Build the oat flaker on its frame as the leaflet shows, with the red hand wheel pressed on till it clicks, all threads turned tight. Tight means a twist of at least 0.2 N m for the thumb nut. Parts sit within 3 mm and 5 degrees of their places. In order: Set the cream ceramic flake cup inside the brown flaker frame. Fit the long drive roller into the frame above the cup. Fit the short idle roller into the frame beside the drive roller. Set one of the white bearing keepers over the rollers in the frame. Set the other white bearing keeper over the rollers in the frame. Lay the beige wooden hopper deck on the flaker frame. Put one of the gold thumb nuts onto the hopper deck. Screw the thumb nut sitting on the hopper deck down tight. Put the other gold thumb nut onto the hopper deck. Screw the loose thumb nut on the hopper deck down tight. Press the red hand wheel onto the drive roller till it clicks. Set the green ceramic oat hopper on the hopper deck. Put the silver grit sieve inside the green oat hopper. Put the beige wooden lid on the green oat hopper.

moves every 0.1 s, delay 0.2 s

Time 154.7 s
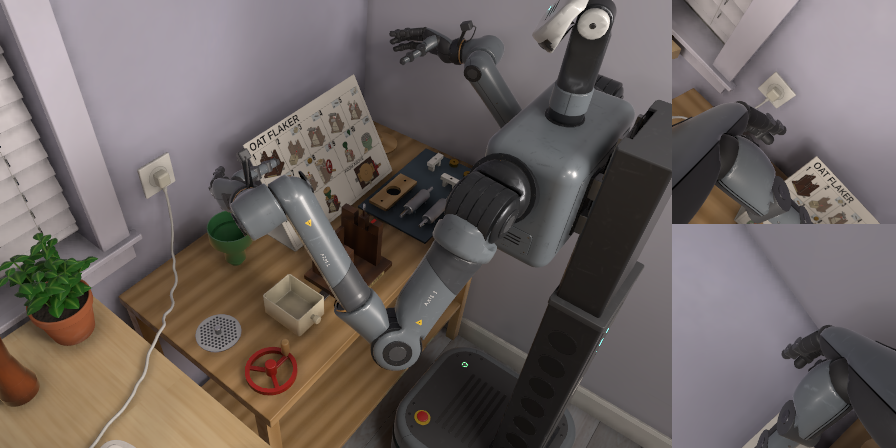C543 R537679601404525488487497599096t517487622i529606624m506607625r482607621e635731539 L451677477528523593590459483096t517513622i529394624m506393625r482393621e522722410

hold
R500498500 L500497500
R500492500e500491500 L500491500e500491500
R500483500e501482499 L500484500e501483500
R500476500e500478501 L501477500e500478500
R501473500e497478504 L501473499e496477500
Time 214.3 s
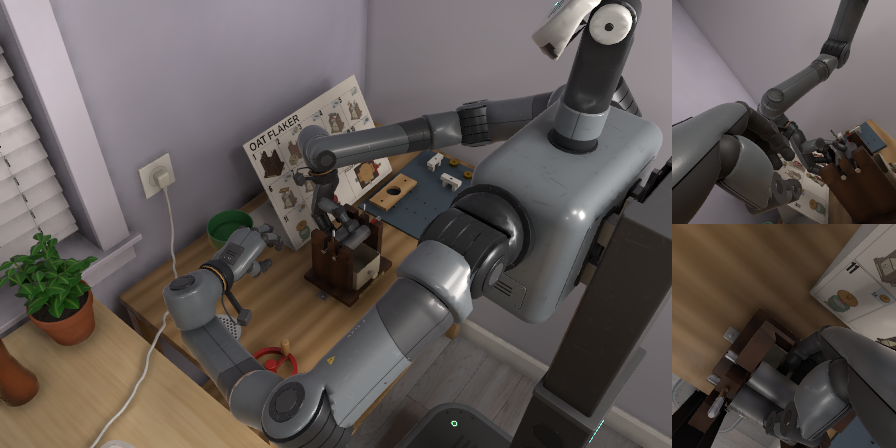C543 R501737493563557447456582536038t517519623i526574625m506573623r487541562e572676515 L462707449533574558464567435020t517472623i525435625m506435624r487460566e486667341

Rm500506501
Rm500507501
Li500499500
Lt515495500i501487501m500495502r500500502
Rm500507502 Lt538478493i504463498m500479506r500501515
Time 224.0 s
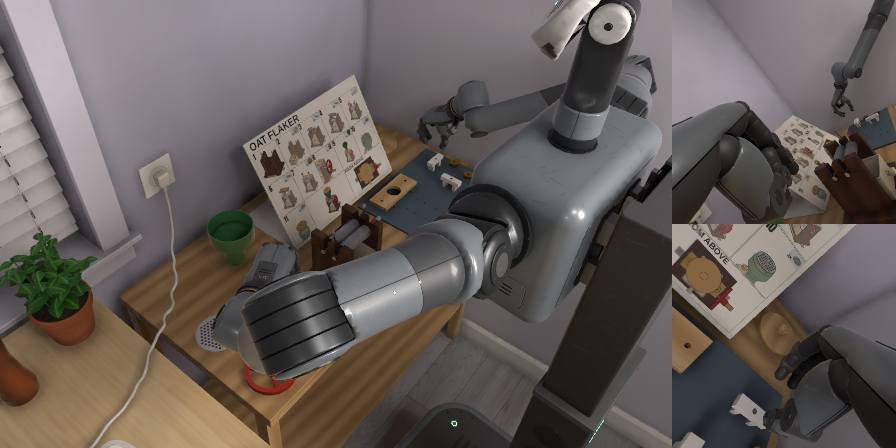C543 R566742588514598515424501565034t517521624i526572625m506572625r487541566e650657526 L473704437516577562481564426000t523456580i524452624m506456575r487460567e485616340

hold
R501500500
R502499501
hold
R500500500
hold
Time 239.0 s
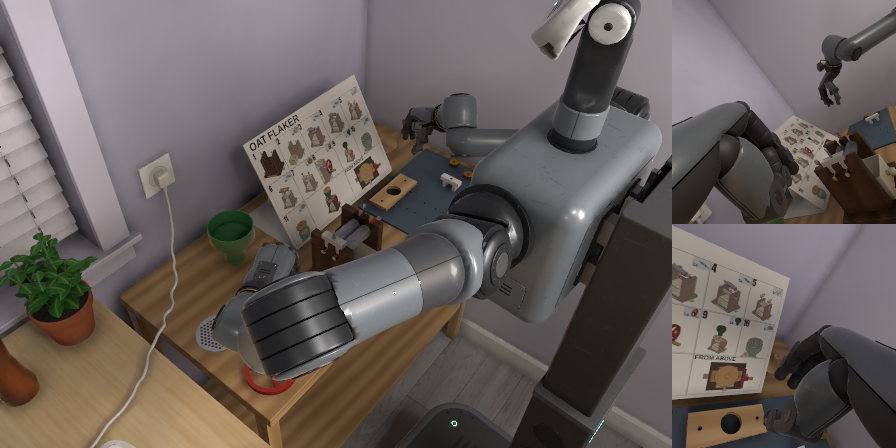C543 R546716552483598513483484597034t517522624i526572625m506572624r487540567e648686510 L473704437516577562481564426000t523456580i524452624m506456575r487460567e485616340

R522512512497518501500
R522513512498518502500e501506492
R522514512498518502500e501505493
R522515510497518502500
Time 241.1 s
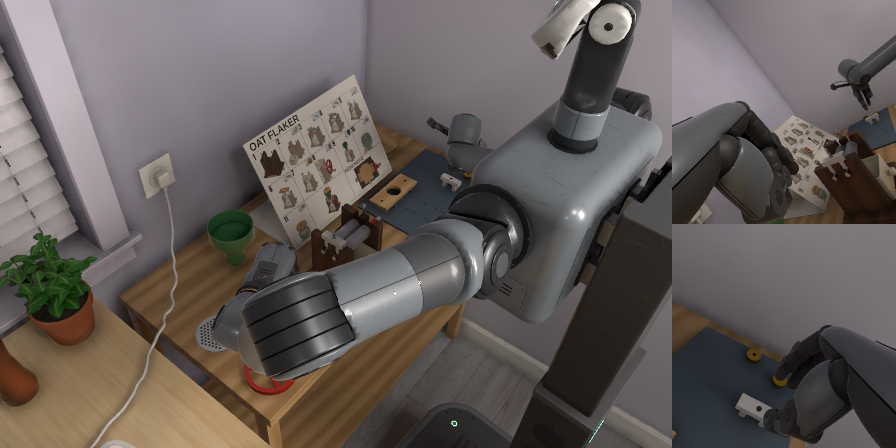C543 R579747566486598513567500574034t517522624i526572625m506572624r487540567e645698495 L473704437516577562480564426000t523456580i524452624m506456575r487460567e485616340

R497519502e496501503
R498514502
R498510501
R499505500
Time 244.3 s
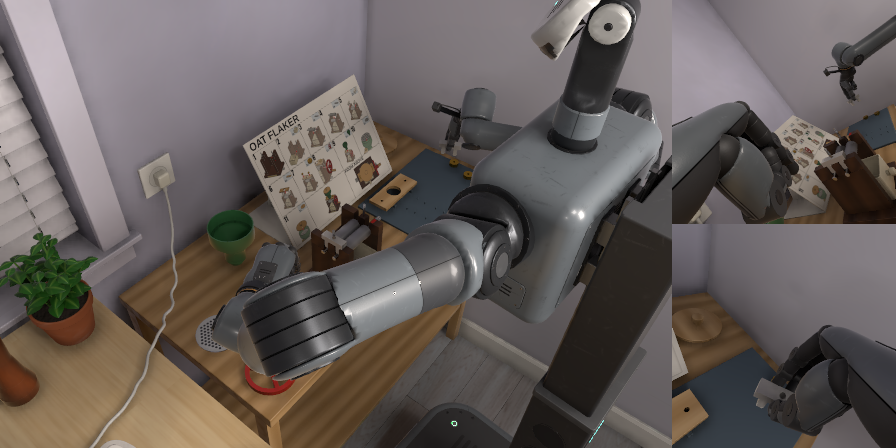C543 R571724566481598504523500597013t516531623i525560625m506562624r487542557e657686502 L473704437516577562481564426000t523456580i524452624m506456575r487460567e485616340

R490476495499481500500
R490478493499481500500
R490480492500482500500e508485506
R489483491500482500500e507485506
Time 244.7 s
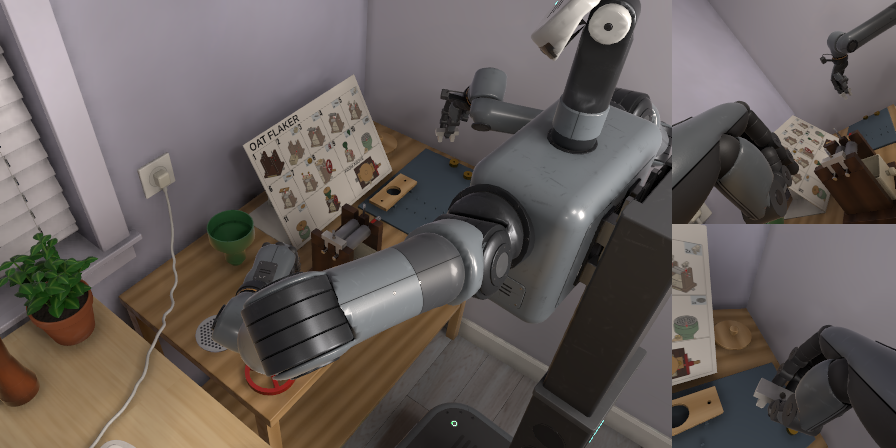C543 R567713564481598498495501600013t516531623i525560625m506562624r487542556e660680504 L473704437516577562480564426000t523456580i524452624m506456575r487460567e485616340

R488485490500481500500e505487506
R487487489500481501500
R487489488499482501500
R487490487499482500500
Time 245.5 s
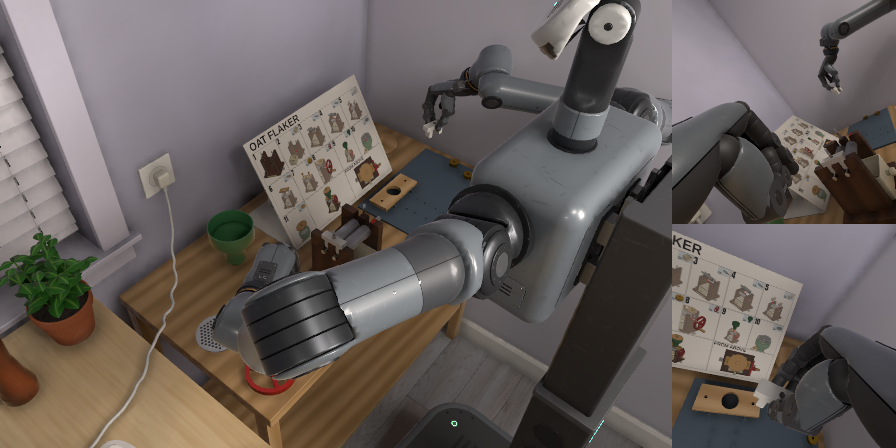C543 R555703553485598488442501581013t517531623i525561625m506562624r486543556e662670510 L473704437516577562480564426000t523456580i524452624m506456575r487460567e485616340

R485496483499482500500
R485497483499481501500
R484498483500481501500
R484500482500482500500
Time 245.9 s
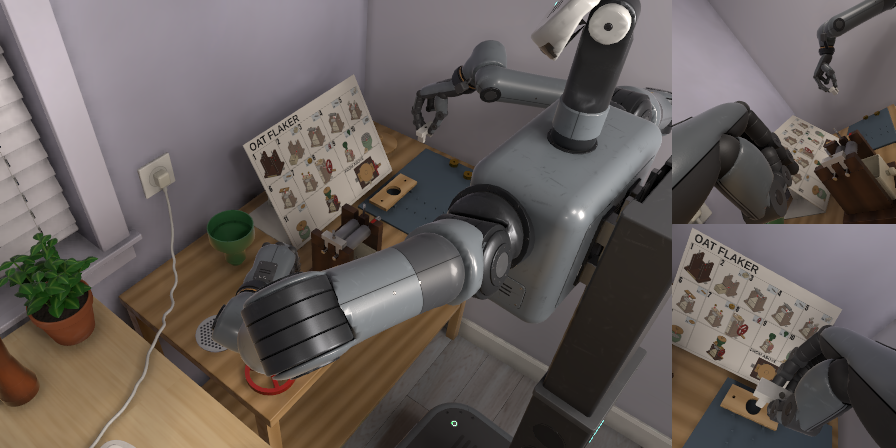C543 R549701546488598483422501562013t517531623i525561625m506561624r486543556e660667514 L473704437516577562480564426000t523456580i524452624m506456575r487460567e485616340

R484500482499482500500
R484500482499481500500
R484500481500481500500
R484500481500482500500
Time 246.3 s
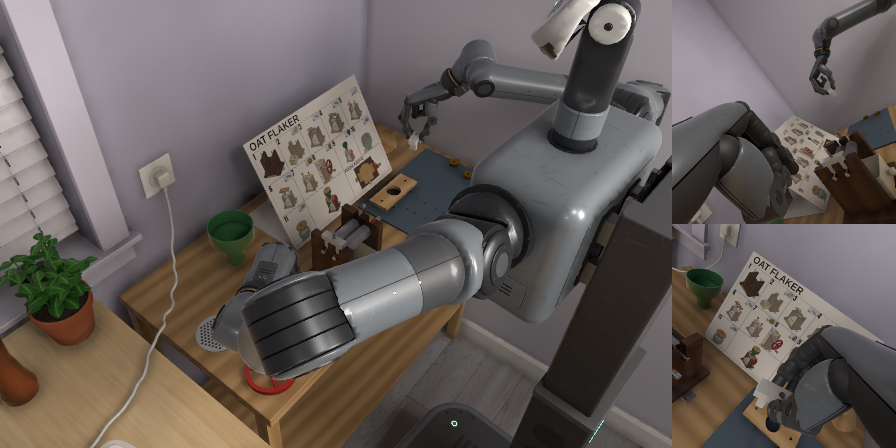C543 R542701538493598480407501537013t517531623i525561625m506561624r486543556e655666519 L473704437516577562480564426000t523456580i524452624m506456575r487460567e485616340

R484500481500482500500
R484501482500482500500
R484501482499481500500
R484501481499481501500
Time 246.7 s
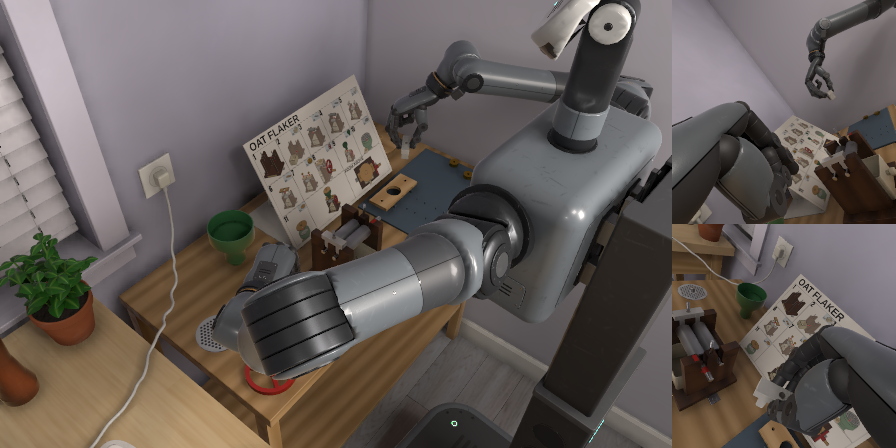C543 R535701529499598480401501510013t517531623i525561625m506561624r486543556e647667524 L473704437516577562480564426000t523456580i524452624m506456575r487460567e485616340

R485502481500482501500
R485502481500482500500
R484502481500482500500
R484503481500482500500
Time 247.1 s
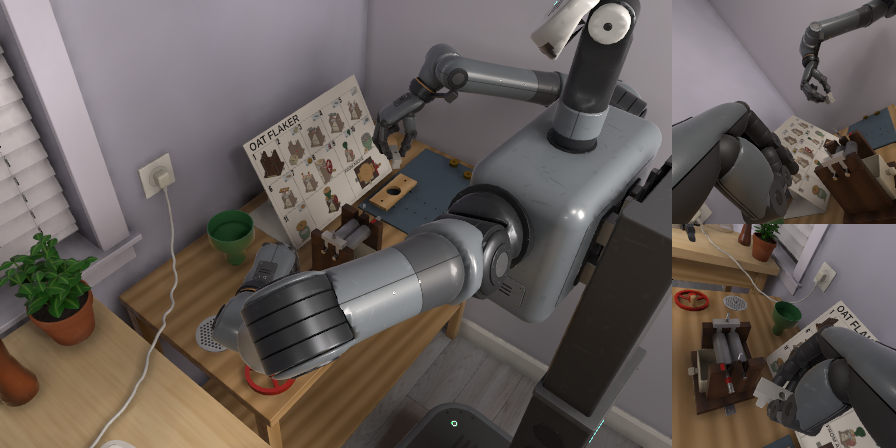C543 R528702521505598480402501482013t517531623i525561625m506561624r486543556e637670528 L473704437516577562480564426000t523456580i524452624m506456575r487460567e485616340

R484504481499481500500
R484504482499481500500
R485505482500482500500
R485506482500482500500
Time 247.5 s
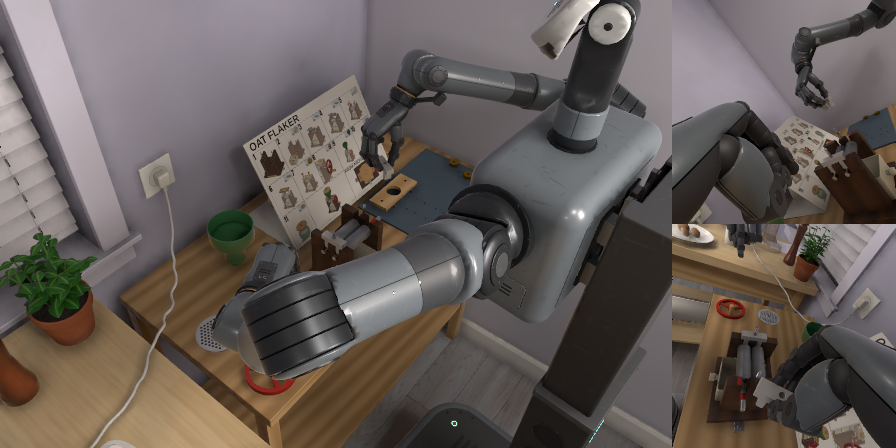C543 R521703513510598481411500455013t517531623i525561625m506561624r486543556e624672530 L473704437516577562480564426000t523456580i524452624m506456575r487460567e485616340

R485507481500481500500
R485508482500482500500
R486509483500484500500
R489512487500487500500
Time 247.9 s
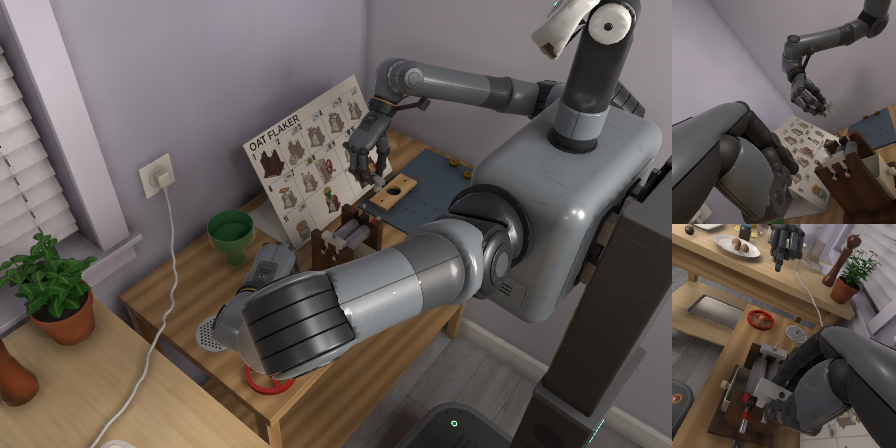C543 R515707505515598484427500432013t517531623i525561625m506561624r486543556e611674531 L473704437516577562480564426000t523456580i524452624m506456575r487460567e485616340

R494515493500492500500
R498513497500497501500
hold
R501501500
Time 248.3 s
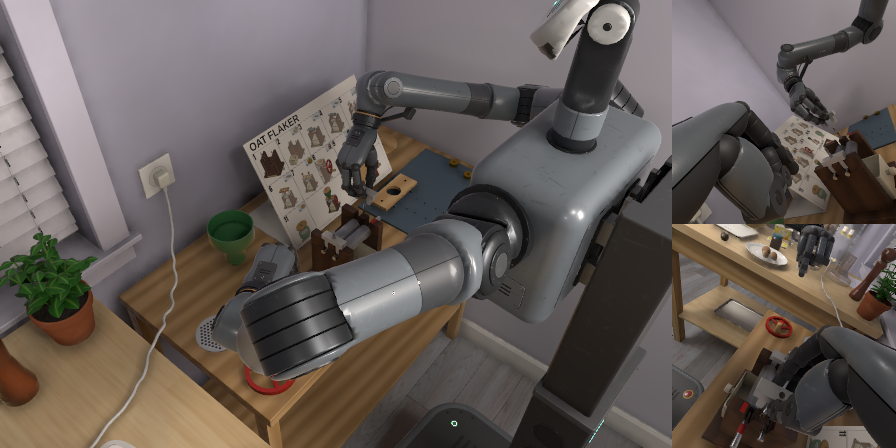C543 R512712501517598486437500422013t517531623i525561625m506561624r486543556e605676529 L473704437516577562481564426000t523456580i524452624m506456575r487460567e485616340

hold
R500500500
R500504500499500500500
R500510500498500500500
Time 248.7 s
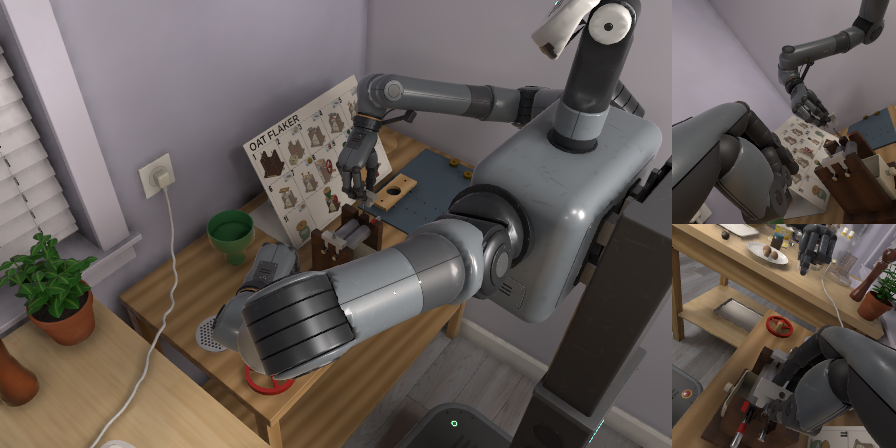C543 R512713501516598487437500423013t517531623i525561625m506561624r486543556e605676529 L473704437516577562480564426000t523456580i524452624m506456575r487460567e485616340

R500513500497501501500
R500512500497501501500
R501510500
R500508500t501513496m500494497
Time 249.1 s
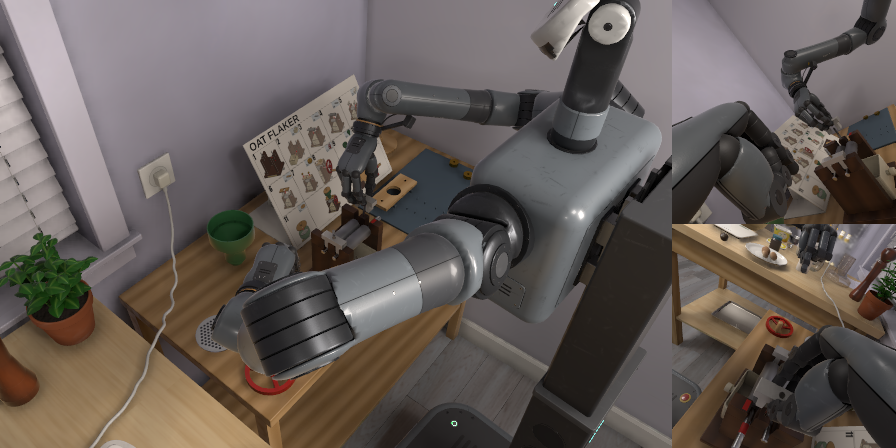C543 R512717501516597483436496423013t517531623i525561625m506561624r486543556e606678528 L473704437516577562481564426000t523456580i524452624m506456575r487460567e485616340

R500508500
R500508500
R500509500
R500510500
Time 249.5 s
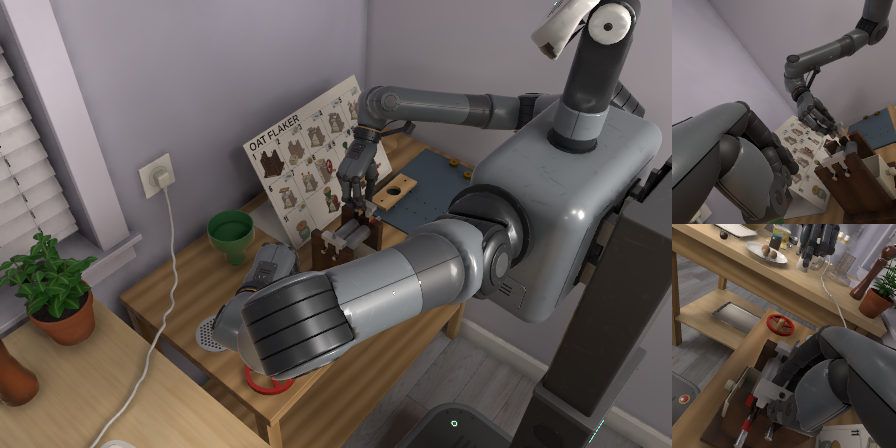C543 R512721501516597482436496423013t517531623i525560625m506561624r486543556e606680527 L473704437516577562480564426000t523456580i524452624m506456575r487460567e485616340

R501510500
R501510500
R500510500
R500510500
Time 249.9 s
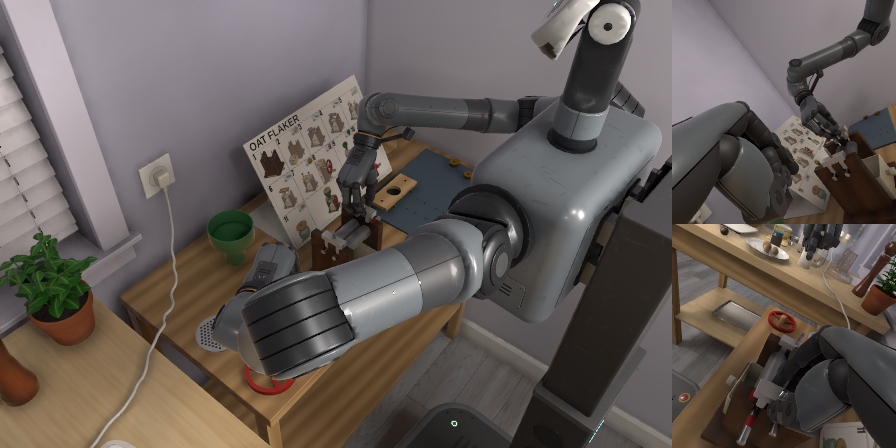C543 R512725501516597482436496423013t517531623i525560625m506561624r486543556e606681526 L473704437516577562480564426000t523456580i524452624m506456575r487460567e485616340

R500507500
hold
hold
hold
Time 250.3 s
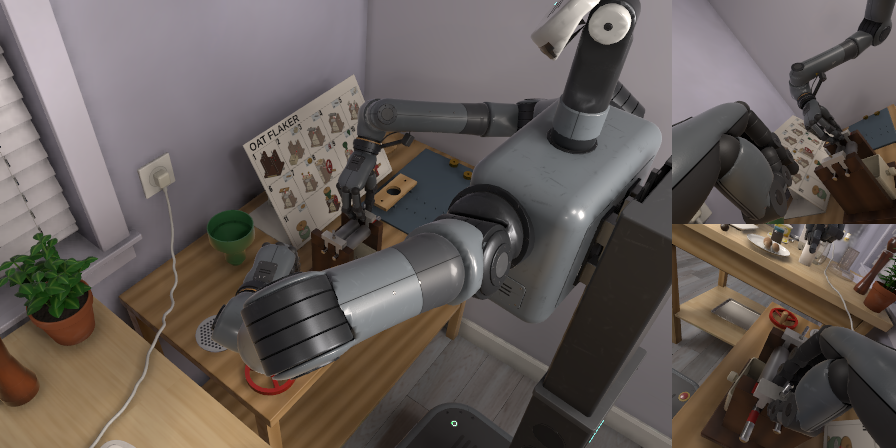C543 R512728501515597482436496423013t517531623i525560625m506561624r486543556e606682525 L473703437516577562480564426000t523456580i524452624m506456575r487460567e485616340

Rt501510498i500494499m500496499
Rt500503499i500498499m500499499
Rt500499500i500501500m500501500
Rt500499500m500501500
Rt500499500i500502500m500502500
Rt500498500i500502500m500503500
Rt500494500i501507500m500506500r500499502
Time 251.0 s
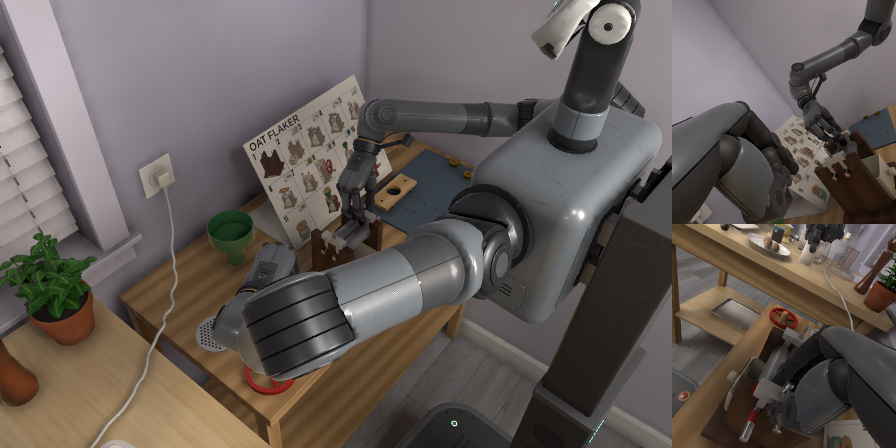C543 R512728501516597482436496423017t516529624i525562625m506562624r486543556e606682525 L473704437516577562481564426000t523456580i524452624m506456575r487460567e485616340

Rt500495500r500499505
Rt500498500r500499505
Rr500499505
Rr500499505
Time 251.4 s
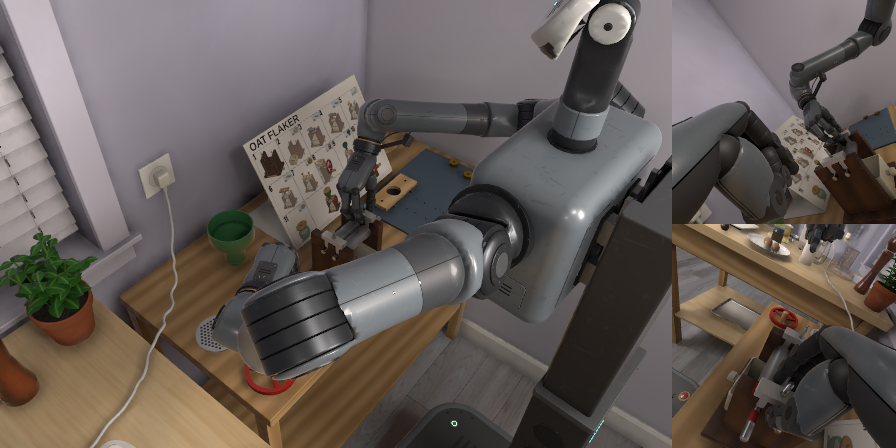C543 R512728501516597482436496423028t516524624i525568625m506568624r487542560e606682525 L473704437516577562480564426000t523456580i524452624m506456575r487460567e485616340

Rr500499504
Rr500499503
Rm500500501
hold
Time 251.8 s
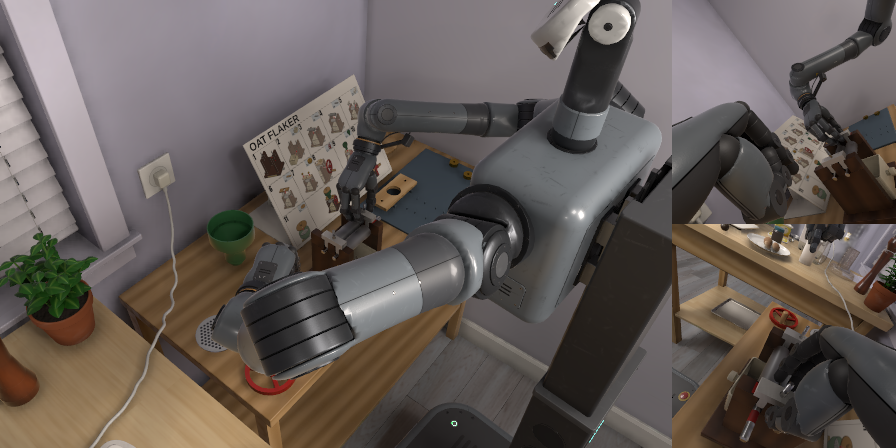C543 R512728501516597482436496423028t516525624i526569625m506569624r487541566e606682525 L473704437516577562480564426000t523456580i524452624m506456575r487460567e485616340

R500498500
R500488500
R500477500
R500468501
R499467503500502500500t500498500i500502500m500502500
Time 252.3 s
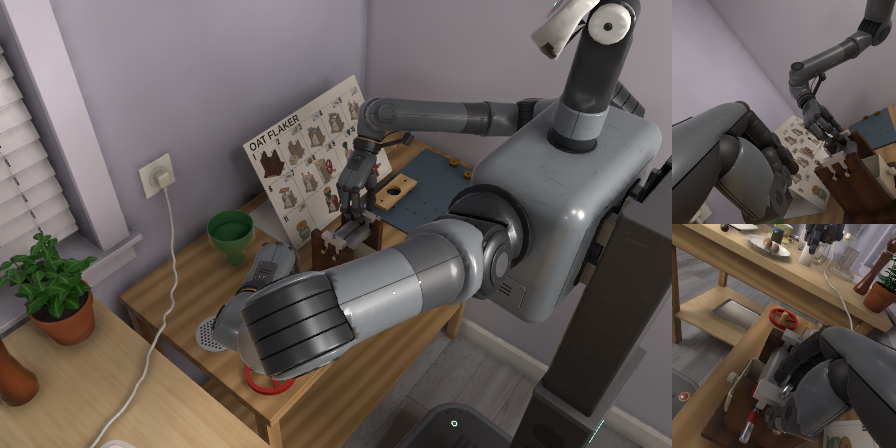C543 R512725501515597482436496423028t516525624i526569625m506569625r487540566e606680526 L473704437516577562481564426000t523456580i524452624m506456575r487460567e485616340

R495476514499507500500t500492500i501507500m500508500
R491490527499512499500t500487500i501512500m500513500
R490502535499516499500t500483500i502516500m500516500
R490509538500518500500t500482500i502517500m500517500
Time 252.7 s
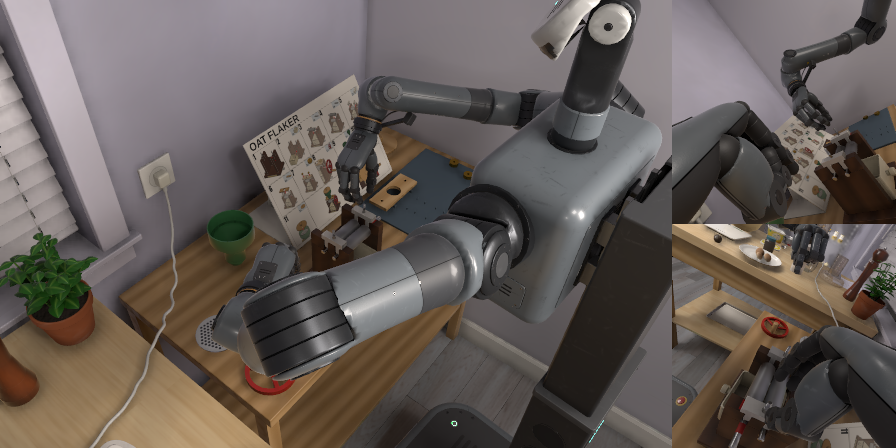C543 R510713505514597481431496428037t516520624i526574625m506574625r487540567e606677529 L473704436516577562481564426000t523456580i524452624m506456575r487460567e485616340

R494513538500519500500
R499514536500519499500
R503515534500518499500
R505515534500518500500
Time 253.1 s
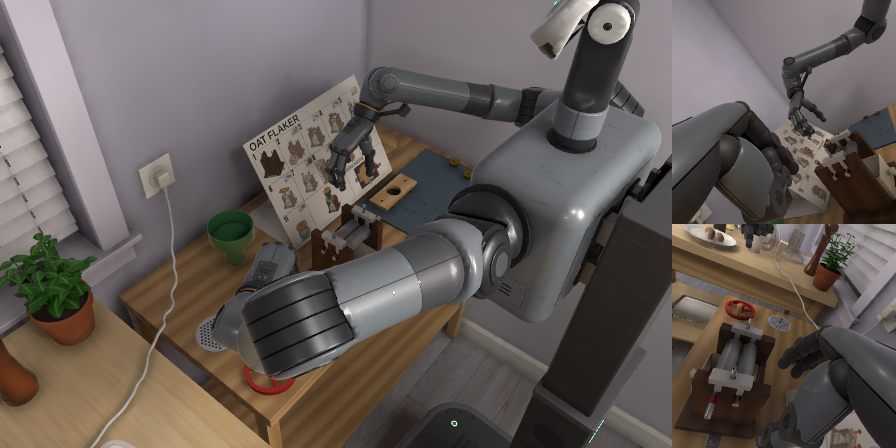C543 R507718521510597477414497449074t516501624i528592625m506592625r487540567e609677529 L473704437516577562481564426000t523456580i524452624m506456575r487460567e485616340

R507516532500518500500
R510516531500519500500
R512516531500519500500
R513516530500518499500
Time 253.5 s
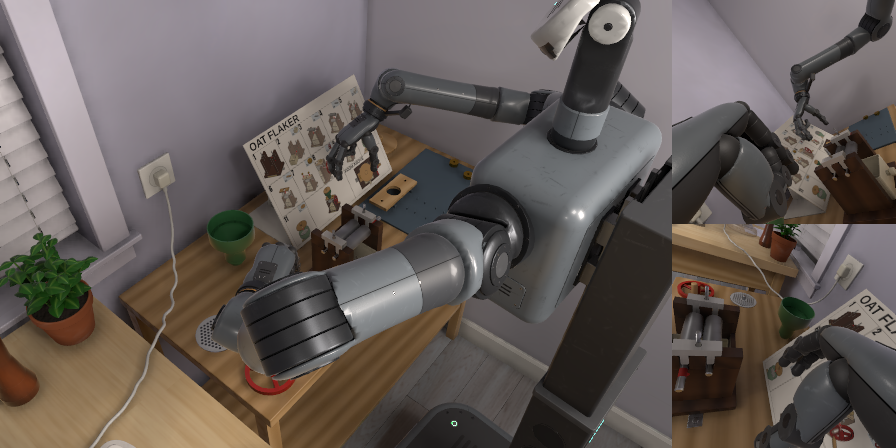C543 R509724535504597474403497475076t516500624i528593625m506593625r487540567e615679528 L473704437516577562480564426000t523456580i524452624m506456575r487460567e485616340

R514516529500518499500
R516516528500518499500
R518516525500518500500
R519515522501518500500e520502495
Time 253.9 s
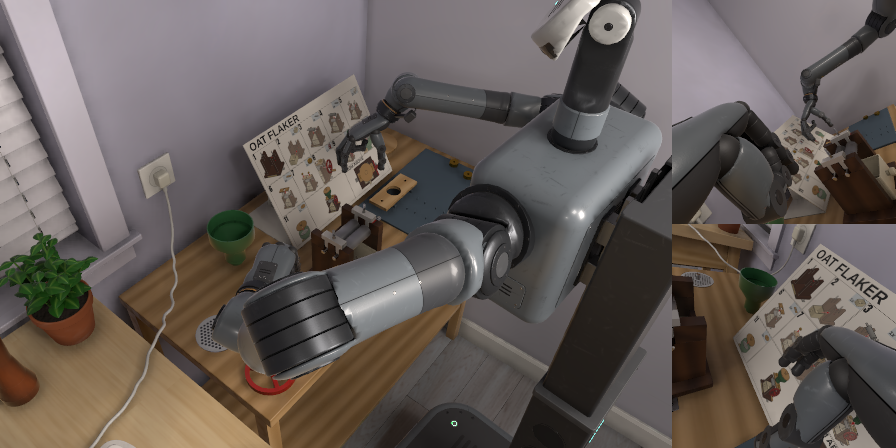C543 R515731549498596474400499503076t516500624i528593625m506593625r487540567e622680526 L473704437516577562480564426000t523456580i524452624m506456575r487460567e485616340

R520514519501519499500e521501494
R522514516500519499500
R524514513500518500500
R525513511500518500500
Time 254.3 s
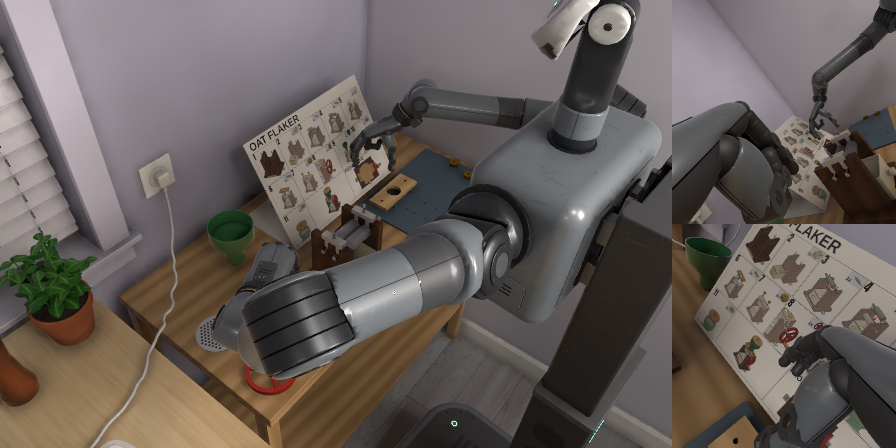C543 R523738558492597475405500531076t516500624i528593625m506593625r487540567e631681523 L473703437516577562480564426000t523456580i524452624m506456575r487460567e485616340

R526512508500517499500
R525510506500516499500
R520508503500512500500
R514506501500508500500
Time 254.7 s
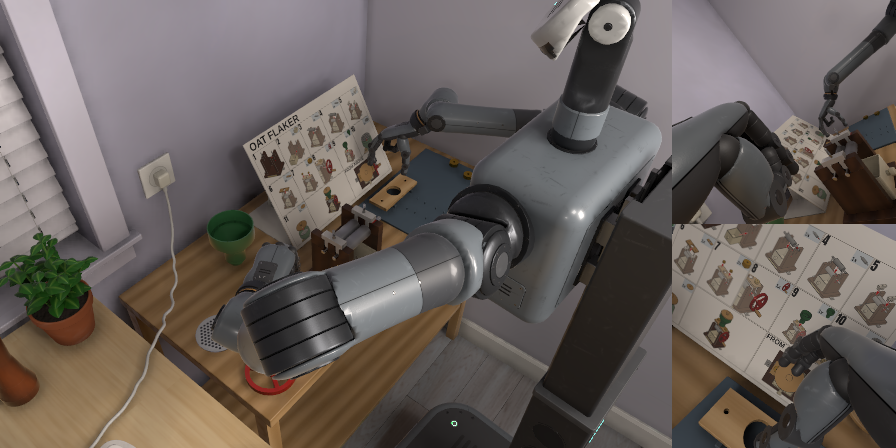C543 R534743563487597478416501555076t516500624i528593625m506593625r487540567e640684517 L473704437516577562480564426000t523456580i524452624m506456575r487460567e485616340

R507503500500505500500
R502501500
hold
hold
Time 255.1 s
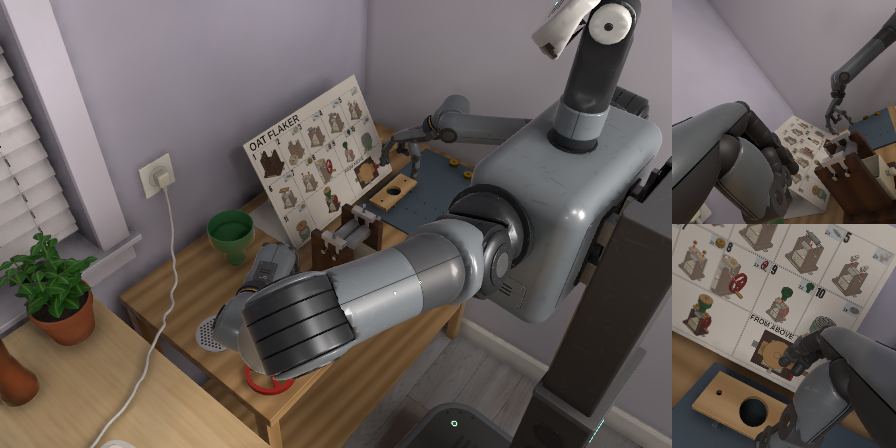C543 R539745563484597480423500564076t516500624i528593625m506593625r487540567e643685514 L473704437516577562480564426000t523456580i524452624m506456575r487460567e485616340

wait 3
R500501500
R501501500
hold
hold
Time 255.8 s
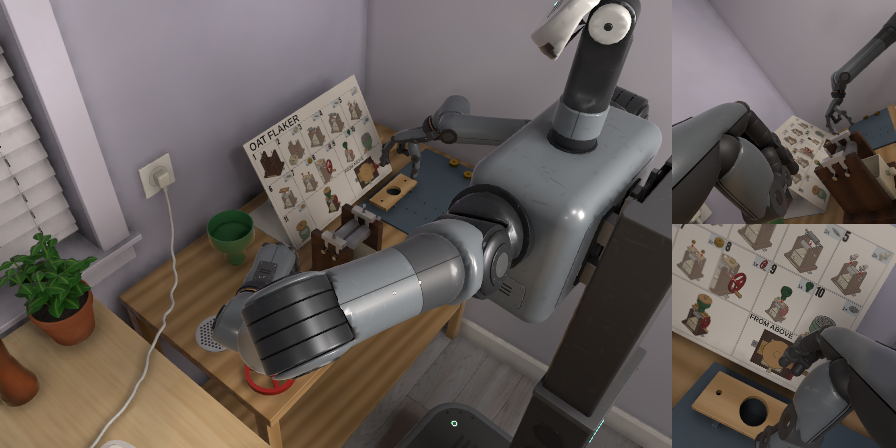C543 R539746563484597480423501564076t516500624i528593625m506593625r487540567e643685514 L473704437516577562481564426000t523456580i524452624m506456575r487460567e485616340

R498509497
R496519495
R495525494
R494526494500499500500
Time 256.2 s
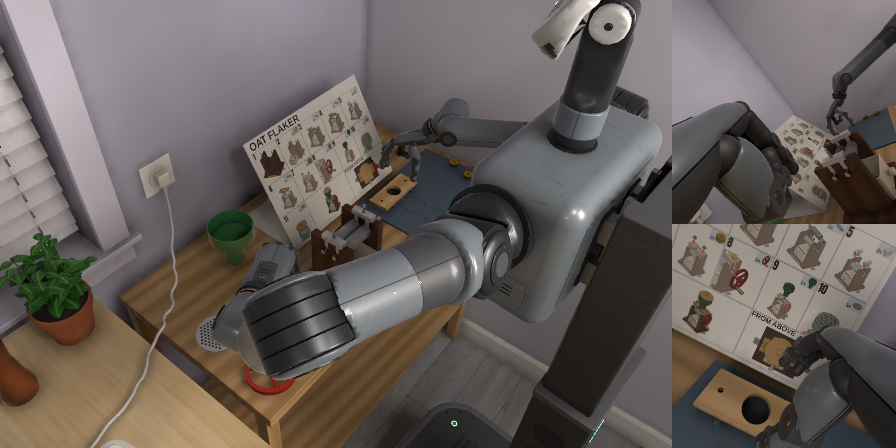C543 R538750562484597480423501564076t516500624i528593625m506593625r487540567e642687513 L473704437516577562480564426000t523456580i524452624m506456575r487460567e485616340

R495523495
R497518496
R498513497
R499510498
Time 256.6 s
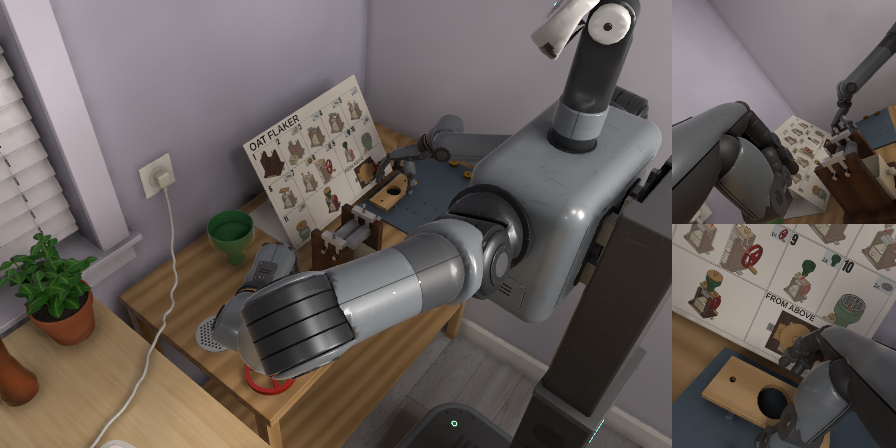C543 R536760560484597479422501563076t516500624i528593625m506593625r487540567e638691510 L473704437516577562480564426000t523456580i524452624m506456575r487460567e485616340

hold
hold
R500500500
Rt500505500i500497500m500495500
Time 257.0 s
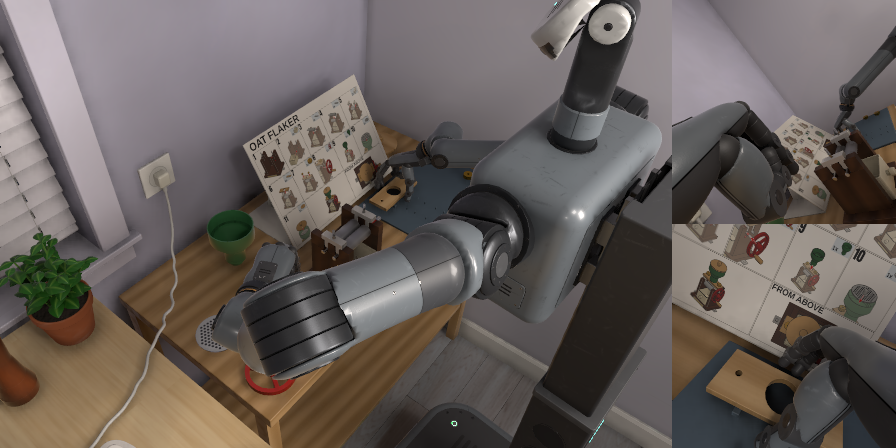C543 R536762559484597480422501563076t516500624i528593625m506593625r487540567e637692510 L473704437516577562480564426000t523456580i524452624m506456575r487460567e485616340

Rt500511500i499491500m500489500
Rt500511500i499490500m500488500
Rt500511500i499491500m500490500
Rt500503500i500497500
Rt500498500i500501499m500500499
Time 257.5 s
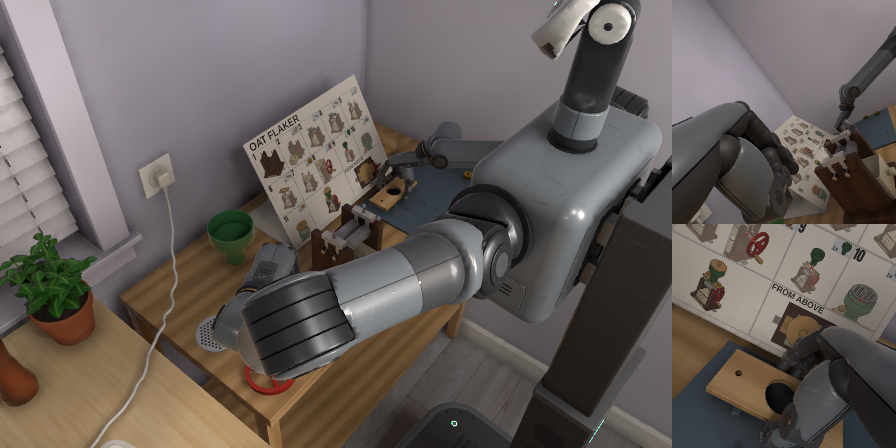C543 R536762559484597480422501563056t516510624i527583625m506582625r487540567e637692510 L473704437516577562480564426000t523456580i524452624m506456575r487460567e485616340

Rt501506500i500498500m500496499r500500499
Rt501515499i500494499m500493498r500500497
Rt501521498i499491500m500490498
Ri499492499m500490498r500500497
Rt501520497i499490499m500488498r500500497
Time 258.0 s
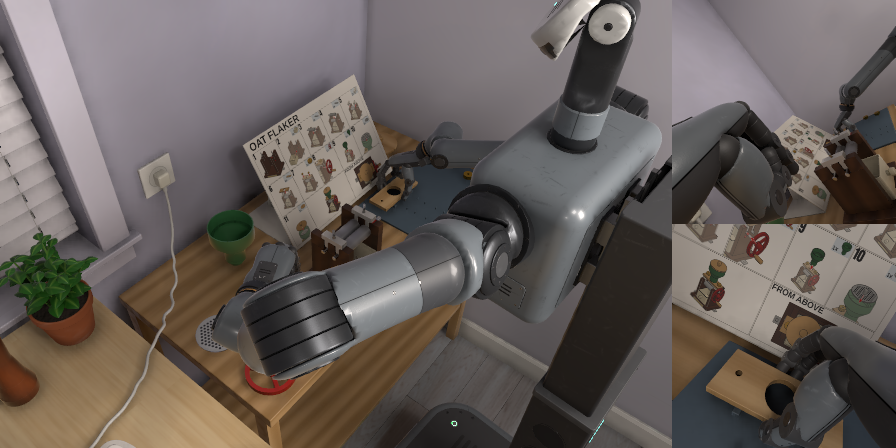C543 R536762559484597480422501563054t517511624i527581625m506581625r487540565e637692510 L473704437516577562480564426000t523456580i524452624m506456575r487460567e485616340

Rr500500497
Rt502520497r500500497
Rr500500497
hold
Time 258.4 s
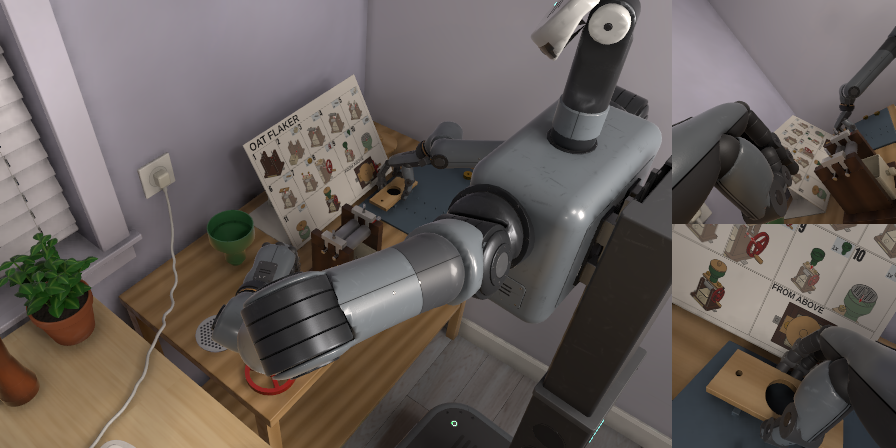C543 R536762559484597480422501563053t516512624i527581625m506581625r487540561e637692510 L473704437516577562480564426000t523456580i524452624m506456575r487460567e485616340

R500494499r500501498
R500483499
R500473497
R500467493r500501499
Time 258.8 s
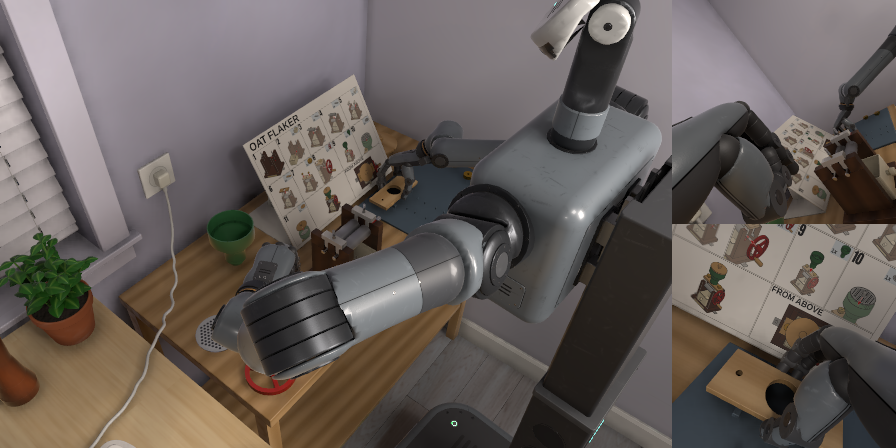C543 R536759559484597480422501563053t516512624i527581625m506581625r487541558e638691510 L473704437516577562481564426000t523456580i524452624m506456575r487460567e485616340

R499462487
R498456481
R497454476
R496452474
